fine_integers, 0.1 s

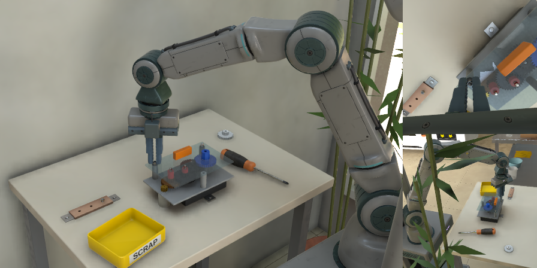R 485 297 947, -1 0 -100, -64 -77 0, 8. Camera -422 875 1617, 68 -54 -49, -61 -79 2
48450,29681,94733,-29534,10707,128,762

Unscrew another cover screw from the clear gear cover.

48518,29742,94822,-31210,3105,53,0
